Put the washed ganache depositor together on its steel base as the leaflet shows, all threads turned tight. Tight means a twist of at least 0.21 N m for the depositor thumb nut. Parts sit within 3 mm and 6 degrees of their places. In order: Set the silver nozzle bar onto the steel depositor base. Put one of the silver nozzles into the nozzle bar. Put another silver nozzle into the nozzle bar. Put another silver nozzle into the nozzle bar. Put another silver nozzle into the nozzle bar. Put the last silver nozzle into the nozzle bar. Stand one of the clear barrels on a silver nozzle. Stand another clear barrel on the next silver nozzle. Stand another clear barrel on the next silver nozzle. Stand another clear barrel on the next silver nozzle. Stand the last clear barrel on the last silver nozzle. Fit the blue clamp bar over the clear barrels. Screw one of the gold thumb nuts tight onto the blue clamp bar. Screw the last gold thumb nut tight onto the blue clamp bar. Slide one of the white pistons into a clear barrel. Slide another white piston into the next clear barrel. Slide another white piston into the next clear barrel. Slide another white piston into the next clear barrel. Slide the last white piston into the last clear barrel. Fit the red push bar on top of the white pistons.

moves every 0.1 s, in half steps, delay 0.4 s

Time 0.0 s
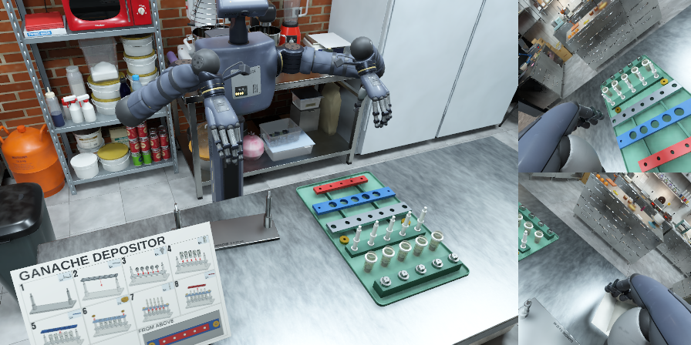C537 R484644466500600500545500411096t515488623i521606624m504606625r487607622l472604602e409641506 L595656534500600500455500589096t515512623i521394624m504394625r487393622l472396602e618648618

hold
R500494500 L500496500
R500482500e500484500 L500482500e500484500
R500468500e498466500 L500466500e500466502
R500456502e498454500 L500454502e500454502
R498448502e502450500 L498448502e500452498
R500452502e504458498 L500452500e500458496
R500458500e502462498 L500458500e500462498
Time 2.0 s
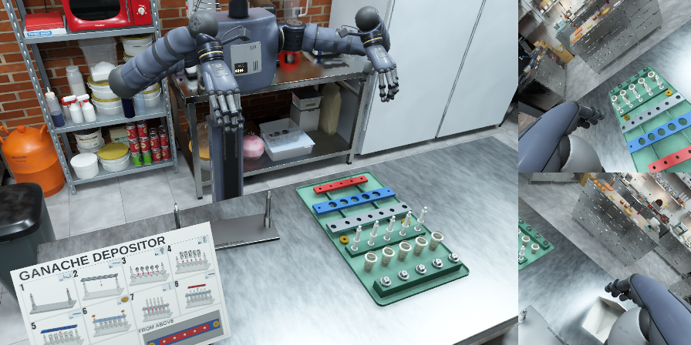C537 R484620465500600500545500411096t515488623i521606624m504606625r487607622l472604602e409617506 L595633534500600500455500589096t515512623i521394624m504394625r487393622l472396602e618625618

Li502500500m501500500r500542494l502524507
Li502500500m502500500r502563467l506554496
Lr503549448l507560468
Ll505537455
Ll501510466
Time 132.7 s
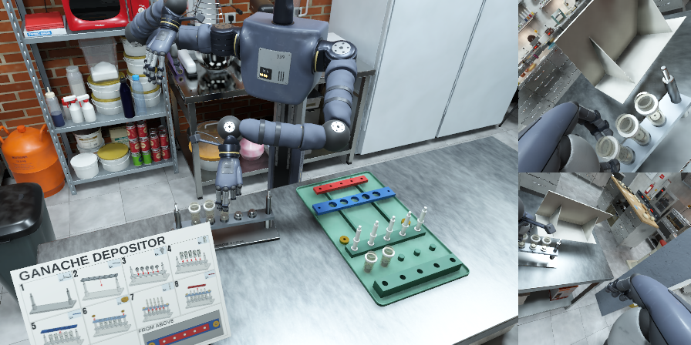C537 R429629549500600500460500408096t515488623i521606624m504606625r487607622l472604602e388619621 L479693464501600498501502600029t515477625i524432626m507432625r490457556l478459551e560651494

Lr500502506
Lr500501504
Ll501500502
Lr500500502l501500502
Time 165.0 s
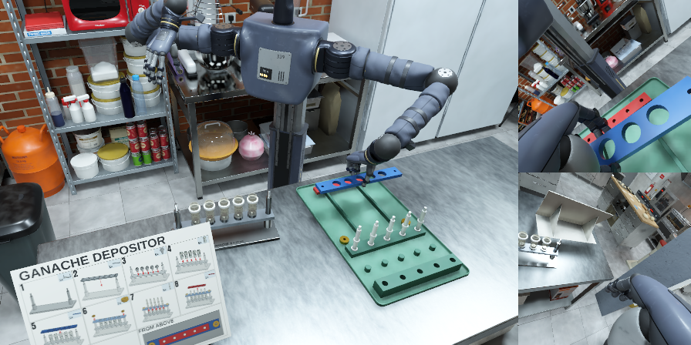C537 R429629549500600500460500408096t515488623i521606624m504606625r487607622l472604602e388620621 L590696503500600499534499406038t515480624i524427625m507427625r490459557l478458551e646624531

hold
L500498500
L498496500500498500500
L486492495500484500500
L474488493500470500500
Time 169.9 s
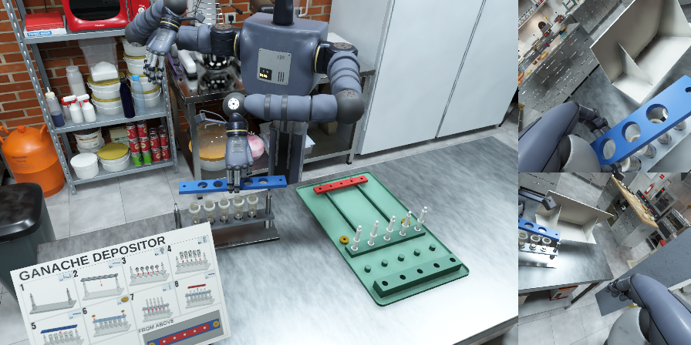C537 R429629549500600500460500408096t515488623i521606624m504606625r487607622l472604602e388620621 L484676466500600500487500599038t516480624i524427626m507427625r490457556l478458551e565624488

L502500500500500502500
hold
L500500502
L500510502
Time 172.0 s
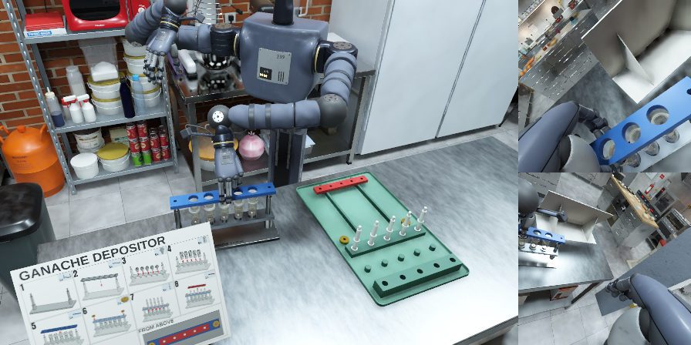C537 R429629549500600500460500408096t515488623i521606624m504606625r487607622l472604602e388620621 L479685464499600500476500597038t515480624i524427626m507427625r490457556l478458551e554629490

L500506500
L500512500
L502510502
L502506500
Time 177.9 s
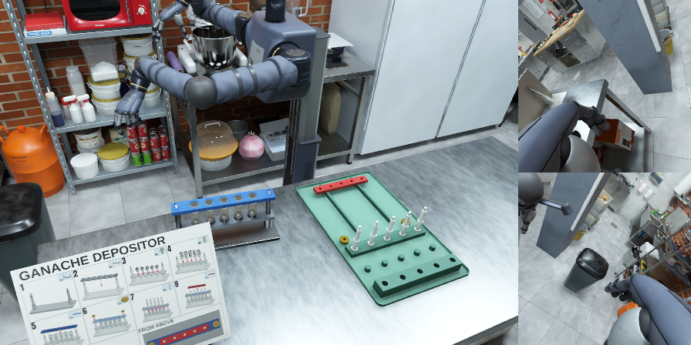C537 R416629638500600500407500464096t515488623i521606624m504606625r487607622l472604602e438620717 L391677543501600499552500586056t515489625i524418626m507418625r490460566l479460559e461625508

B557500500
B561500500
B564500500
B565500500
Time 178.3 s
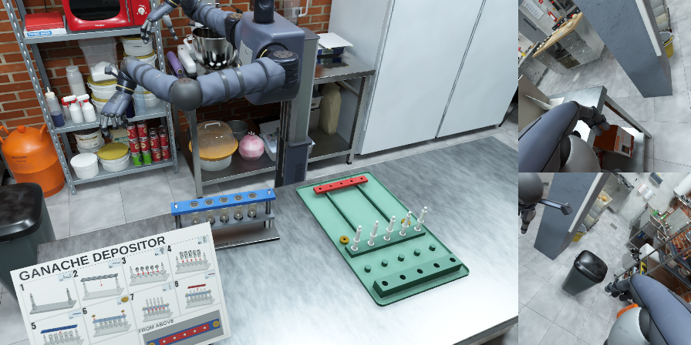C537 R403629633500600500407500464096t515488623i521606624m504606625r487607622l472604602e425620712 L378677538501600499551500586056t515489625i524418626m507418625r490460566l479460559e448625503

B565500499
B562500500
B558500500
B552500500
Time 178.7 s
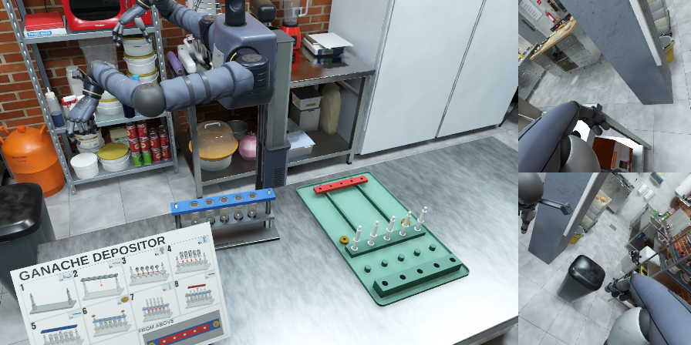C537 R378629623500600500407500464096t515488623i521606624m504606625r487607622l472604602e400620703 L353677528501600500551500586056t515489625i524418626m507418625r490460566l479460559e424625493

B544500500
B536500500
B527500500
B516500500
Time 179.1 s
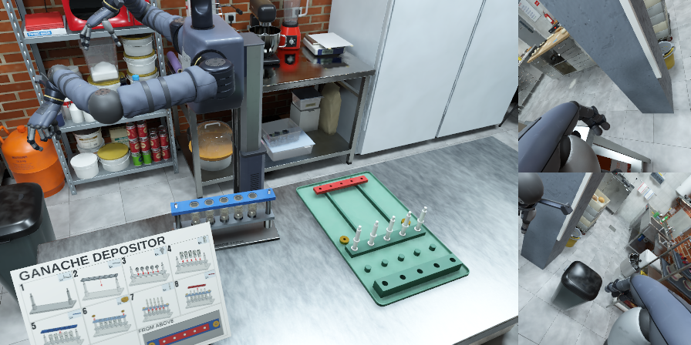C537 R352629613500600500407500464096t515488623i521606624m504606625r487607622l472604602e375620693 L327677518501600500551500586056t515489625i524418626m507418625r490460566l479460559e398625483

hold
B500500505
B500500512
B500500521
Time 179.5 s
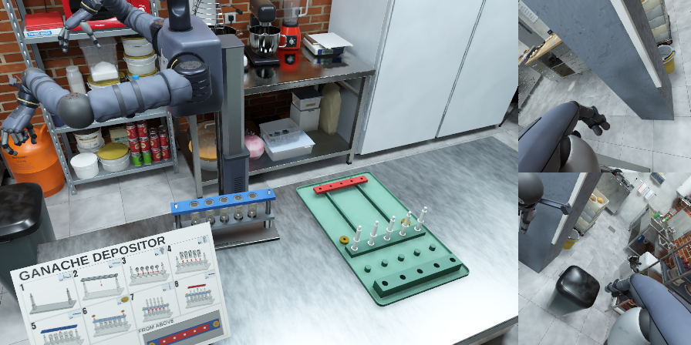C537 R336629607500600500407500464096t515488623i521606624m504606625r487607622l472604602e359620687 L311678512501600500551500586056t515489625i524418626m507418625r490460566l479460559e382625477

B500500529
R494502494 L496504494 B500500536
B500500542
R504498498 L504498498 B500500549
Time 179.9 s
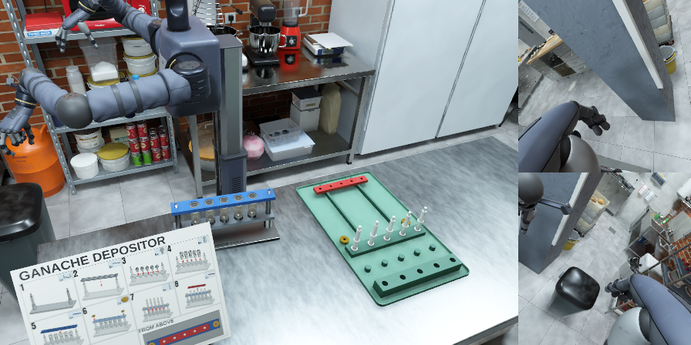C537 R336629606500600500407500463096t515488623i521606624m504606625r487607622l472604602e356620685 L312677510501600499550500587056t515489625i524418626m507418625r490460566l479460559e382625476

B500500556
B500500561
R500500496 L500500496500498500500 B500500566
B500500570
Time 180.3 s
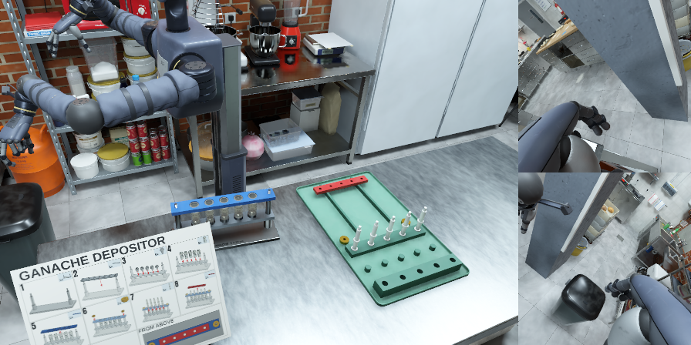C537 R332629593500600500412500453096t515488623i521606624m504606625r487607622l472604602e345620675 L319677495501600500541500591056t515489625i524418626m507418625r490460566l479460559e394626469

L502500500 B500500574
B500500577
B500500580
B500500581
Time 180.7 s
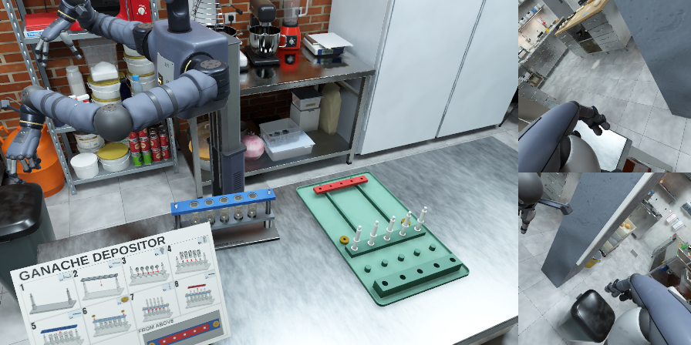C537 R332629571500600500422500438096t515488623i521606624m504606625r487607622l472604602e329620654 L337677473501600500523500597056t515489625i524418626m507418625r490460566l479460559e415625461

L502500500 B500500582
B500500582
B500500581
B500500579
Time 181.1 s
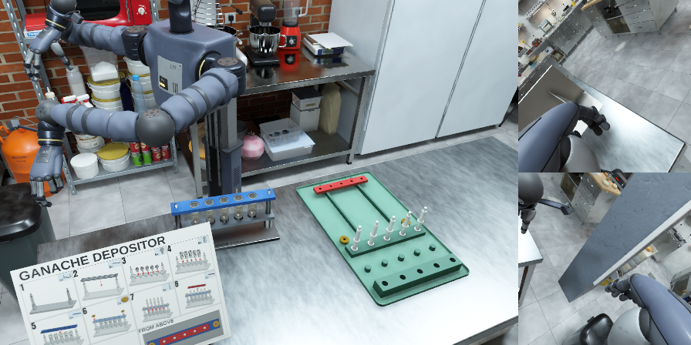C537 R337629544500600500439500421096t515488623i521606624m504606625r487607622l472604602e314620623 L364677450501600500499500600056t515489625i524418626m507418625r490460566l479460559e443626456

B500500577
B500500575
B500500571
B500500566
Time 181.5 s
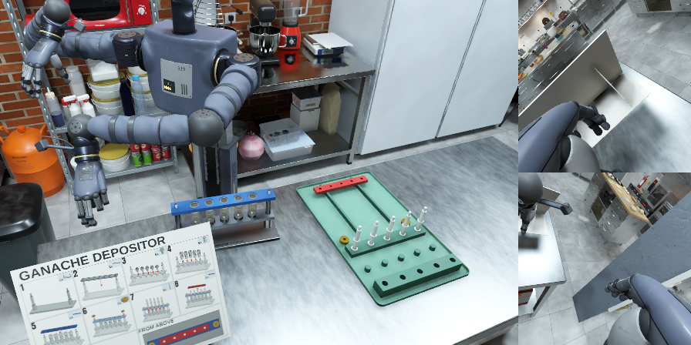C537 R348629517500600500460500408096t515488623i521606624m504606625r487607622l472604602e307620589 L399677433501600500474500597056t515489625i524418626m507418625r490460566l479460559e473626459

B500500560
B500501555
L498498500 B500501548
B500501542
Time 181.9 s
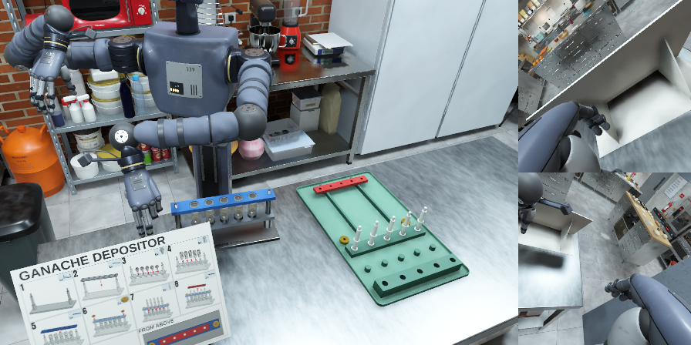C537 R365629496500600500482500402096t515488623i521606624m504606625r487607622l472604602e308620556 L434677425501600501453500588056t515489625i524418626m507418625r490460566l479460559e500626468

R498500502 B500501535
L498500502 B500501528
B500501519
B500501511
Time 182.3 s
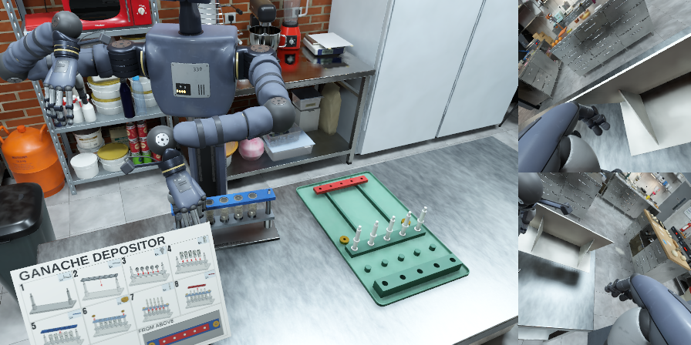C537 R380629483500600500499500400096t515488623i521606624m504606625r487607622l472604602e314620532 L460677425501600501438500579056t515489625i524418626m507418625r490460566l479460559e518626478

R496500502 L496500500500502500500
hold
hold
hold
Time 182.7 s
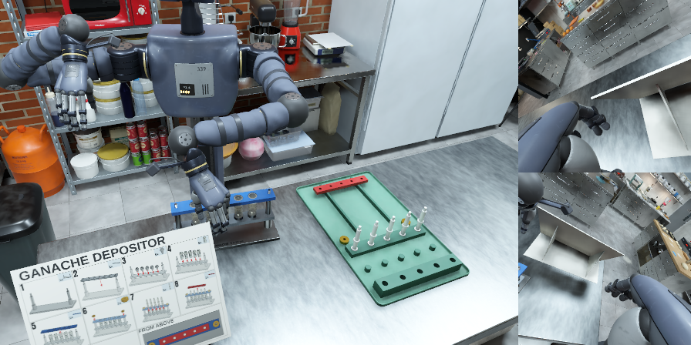C537 R389629477500600500508500400096t515488623i521606624m504606625r487607622l472604602e319620521 L473677427501600501432500573056t515489625i524418626m507418625r490460566l479460559e526626485

hold
B500500500
Le502482500
Re500504498 Le498462498
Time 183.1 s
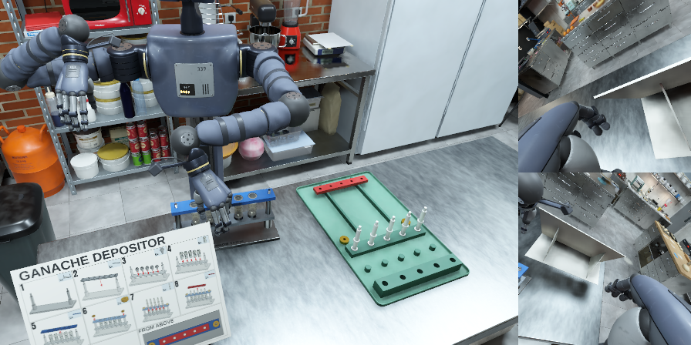C537 R389629477500600500509500400096t515488623i521606624m504606625r487607622l472604602e319620520 L474677427501600501432500573056t515489625i524418626m507418625r490460566l479460559e527626485

Le494446500
Re500496502 Le488442499
Le486444501
Le484444503
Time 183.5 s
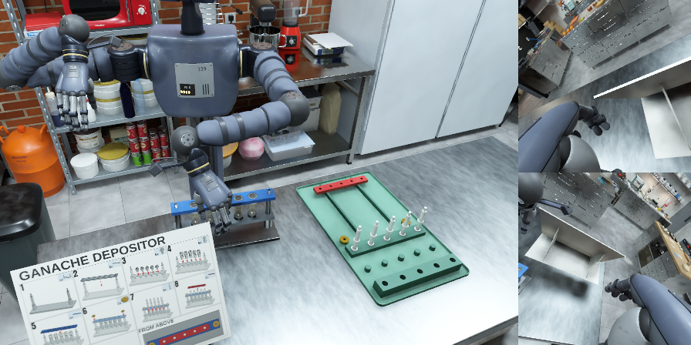C537 R389629477500600500509500400096t515488623i521606624m504606625r487607622l472604602e319620520 L474677427500600501432500573056t515489625i524418626m507418625r490460566l479460559e527624485

Le482452503
hold
hold
hold
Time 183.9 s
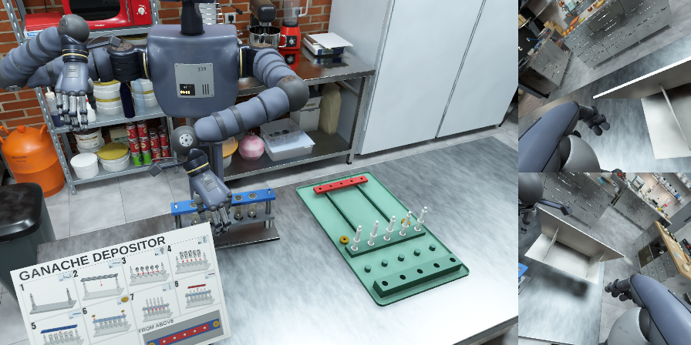C537 R389629477500600500509500400096t515488623i521606624m504606625r487607622l472604602e319620520 L474677427501600501432500573056t515489625i524418626m507418625r490460566l479460559e525612485

L525500515500486500500t500499500i500501500m500501500
L549500530500472500500t500496500i500502500m500502500r500500499
L558498537500466500500t500498500r499500500e535490512
L560498537500464500500t500495500i500503500m500503500r500500499e533490512
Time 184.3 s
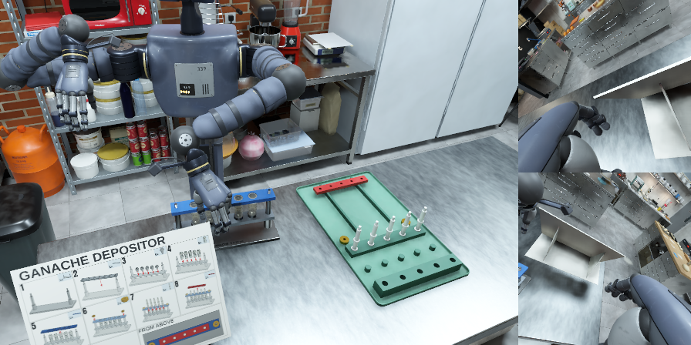C537 R389629477500600500509500400096t515488623i521606624m504606625r487607622l472604602e319620520 L474677427501600501432500573056t515489625i524418626m507418625r490460566l479460559e522606486

L560500537500464500500t499500500i500500499m500501500r500500501e535496512
L560500537500464500500t500495499i500503499m500503499r500500499e537496514
L560500537500462500500t500501500i500501500m500501500r500500501
L560500537502462500500t500496500i500502501m500502500r500500499
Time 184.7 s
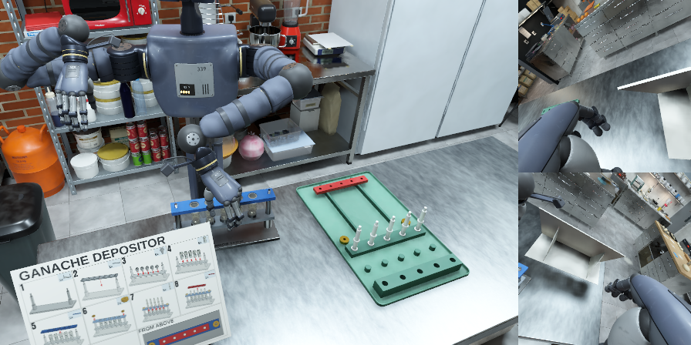C537 R389629477500600500509500400096t515488623i521606624m504606625r487607622l472604602e319620520 L482677432500600500420500560052t515486625i524419626m507420625r490460566l479460559e528605487

L560500539502464500500t500501500r500500501
L560500539500464498500t500496500i500502500m500502500r500500499
L560500537500464498500t500501500i500501500m499500500r500500501
L560502535502464500500t500501500i500501500m499500500e539500522
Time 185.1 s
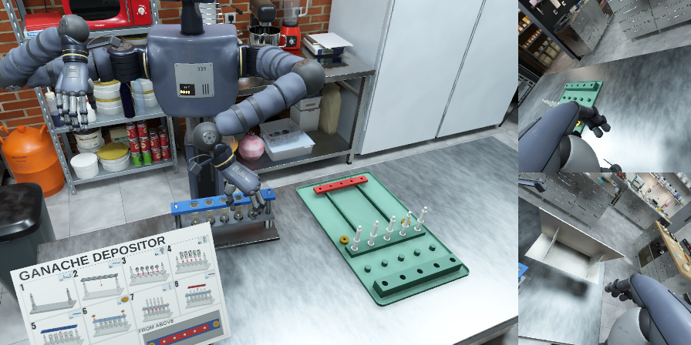C537 R389629477500600500509500400096t515488623i521606624m504606625r487607622l472604602e319620520 L496677440500600500406500535046t515483624i524422625m507422625r490460566l479460559e536604490

L560504533502464500500t500496500i500503500m500502500r500500499e537502522
L563504529500464500500t500498500i500502500r500500499e537500524
L563506525500464500500t500495499i500503499e529488523
L563506523500462500500t499500500i500501500m500501500r500500501e527486523
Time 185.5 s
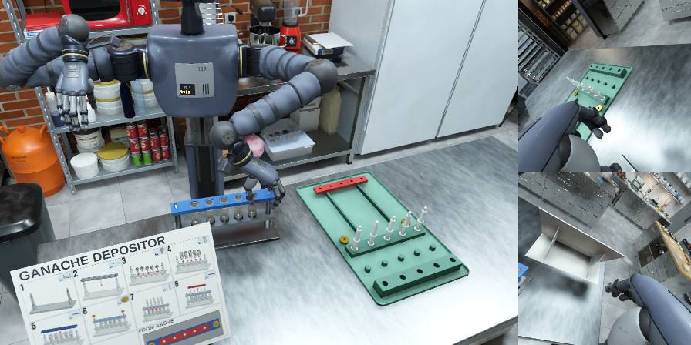C537 R389629477500600500509500400096t515488623i521606624m504606625r487607622l472604602e319620520 L509677449500600500400500508043t515482624i524423626m506424625r490460566l479460559e546605495

L563506519500462500500t500501500
L565510515502464500500t500501500
L566512511502464500500
L566514509500464498500
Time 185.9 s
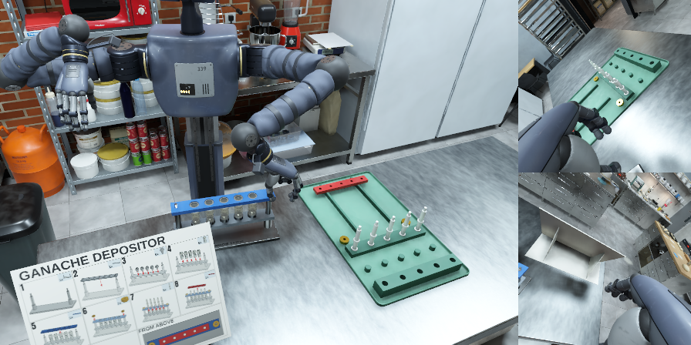C537 R389629477500600500509500400096t515488623i521606624m504606625r487607622l472604602e319620521 L523678455500600500402500480038t515479624i524426625m506426625r490460565l479460559e554604500

L566516505500464498500
L566516501500464500500e517512515
L568518499500464500500e513512511
L568518497500464500500e512516509
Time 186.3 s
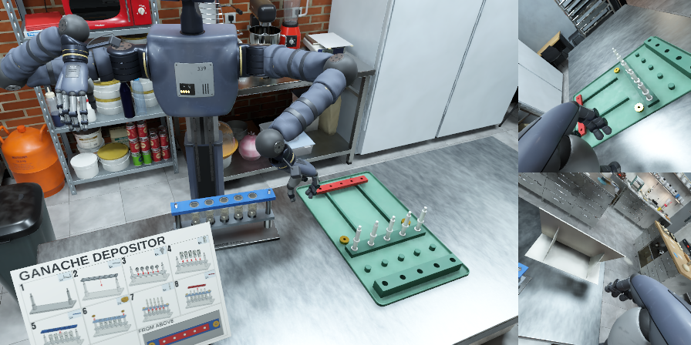C537 R389629477500600500509500400096t515488623i521606624m504606625r487607622l472604602e319620521 L537680459499600500412499453038t515479624i524426626m506426625r490460566l479460559e560606505

L568520497500464500500e508520502
L568524495500464498500
L566540497500464500500
L560558497500468500500
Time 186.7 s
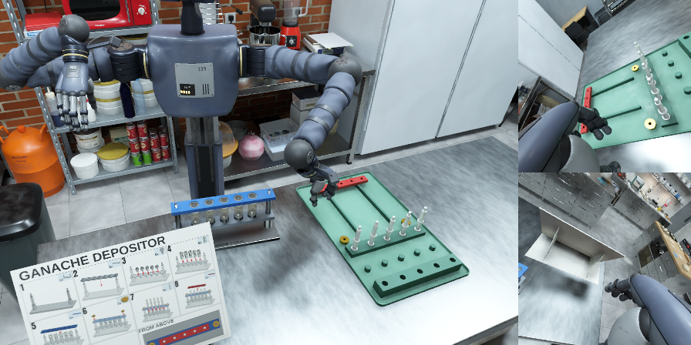C537 R389629477500600500509500400096t515488623i521606624m504606625r487607622l472604602e319620520 L552684459500600500428500431038t515479624i524426626m506426625r490460566l479460559e565609509

L540578498500478500500
L520592499498490498500
L506584498e483542483
L500562500e485532485
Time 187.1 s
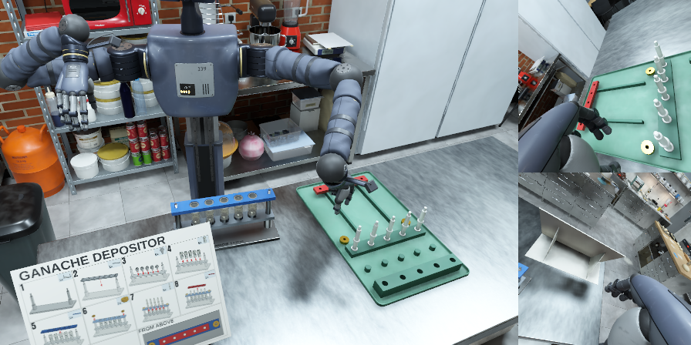C537 R389629477500600500509500400096t515488623i521606624m504606625r487607622l472604602e319620520 L567690459500600500450500413038t515479624i524426626m506426625r490460566l479460559e566615509

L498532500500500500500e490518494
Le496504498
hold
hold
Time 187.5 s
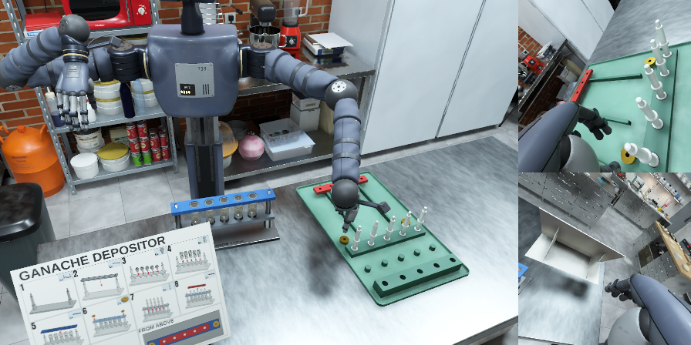C537 R389629477500600500509500400096t515488623i521606624m504606625r487607622l472604602e319620520 L573709458500600500460500409038t515479624i524426626m506426625r490460566l479460559e563625505

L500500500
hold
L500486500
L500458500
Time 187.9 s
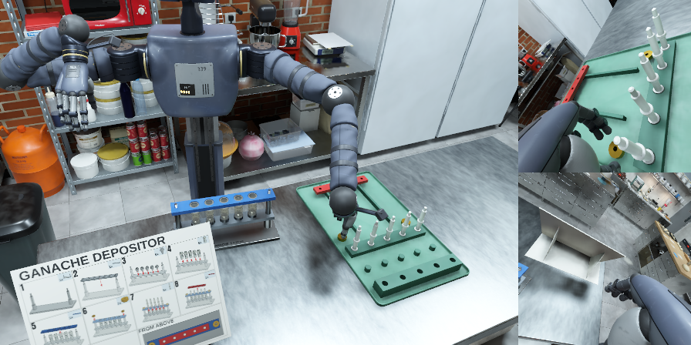C537 R389629477500600500509500400096t515488623i521606624m504606625r487607622l472604602e319620520 L573713458500600500460500409038t515479624i524426626m506426625r490460566l479460559e561628504

L500428500
L500406502
L500410506500508500500
L498440510500524500500e519458523
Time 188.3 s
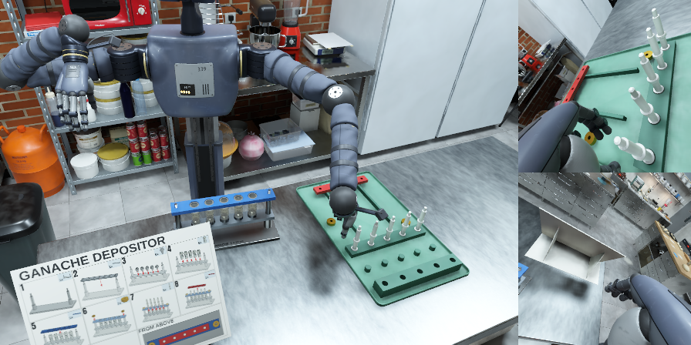C537 R389629477500600500509500400096t515488623i521606624m504606625r487607622l472604602e319620520 L573712458500600500460500409038t515479624i524426626m506426625r490460566l479460559e562627504

L495470514500534500500e517468521
L495486516500536500500
L495494516502536500500
L495498516502538500500
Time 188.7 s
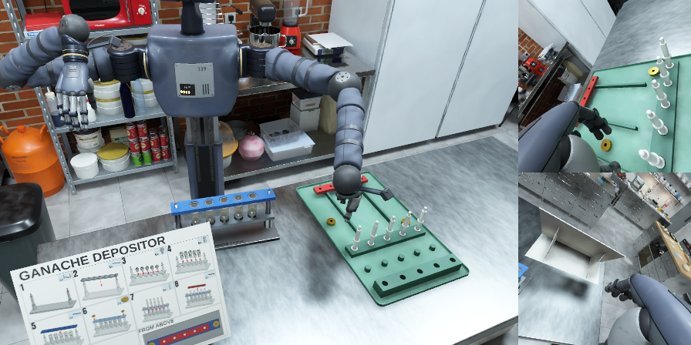C537 R389629477500600500509500400096t515488623i521606624m504606625r487607622l472604602e319620520 L573694458500600500457500410038t515479624i524426626m506426625r490460566l479460559e566618509

L495500516500538500500
L495500516500536500500
L495500516500536500500
L495500516500536500500e515492525
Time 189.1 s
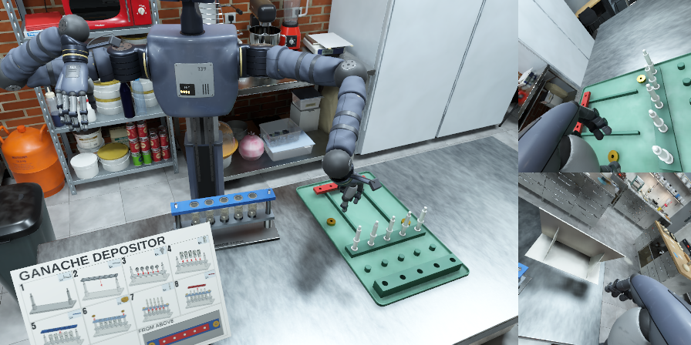C537 R389629477500600500509500400096t515488623i521606624m504606625r487607622l472604602e319620520 L572689462500600500435500424038t515479624i524426626m506426625r490460566l479460559e570612514

L495500516500536500500e515490527
L495500516500536500500e520506533
L495500516500536500500e524514539
L495502516500536500500
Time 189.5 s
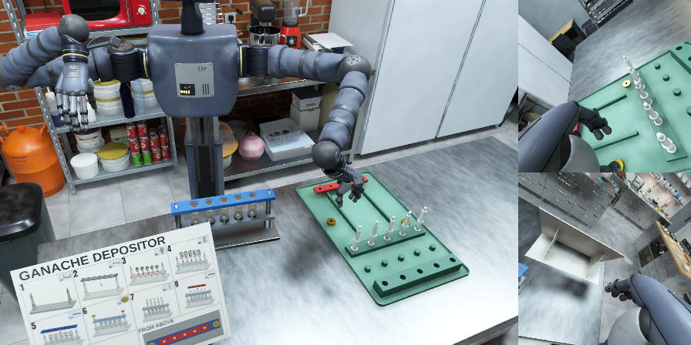C537 R389629477500600500509500400096t515488623i521606624m504606625r487607622l472604602e319620520 L570689465500600500416500446038t515479624i524426626m506426625r490460566l479460559e574611520

L495502516500538500500
L495500516500538500500
L495500516500536500500e520518543
L495502516500536500500
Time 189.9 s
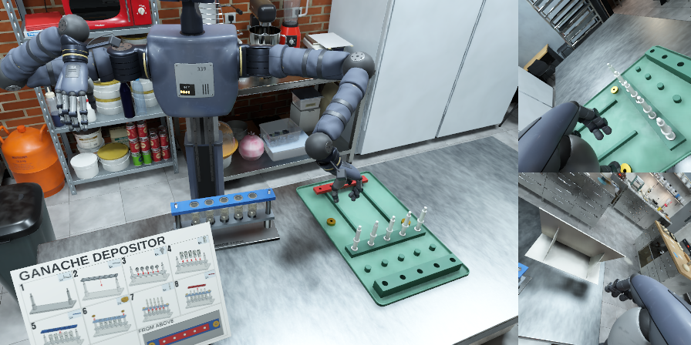C537 R389629477500600500509500400096t515488623i521606624m504606625r487607622l472604602e319620520 L569689469500600500404500471038t515479624i524426626m506426625r490460566l479460559e579612527

L495504518500536500500
L495506516500536500500e518522549
L495512516500536502500
L497524516500536500500
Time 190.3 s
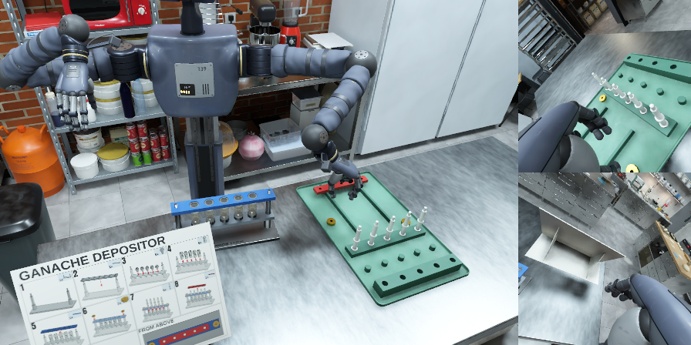C537 R389629477500600500509500400096t515488623i521606624m504606625r487607622l472604602e319620520 L568690472500600500400500500038t515479624i524426626m506426625r490460566l479460559e583614536

L497544512498530500500
L498576508
L498590502500504500500
L500580498
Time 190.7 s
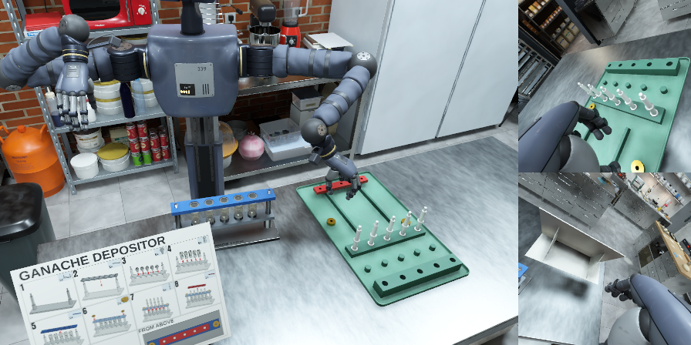C537 R389629477500600500509500400096t515488623i521606624m504606625r487607622l472604602e319620521 L567691476500600501404500528038t515479624i524426626m506426625r490460566l479460559e586618546

L500554498
L500522502
hold
L500498502
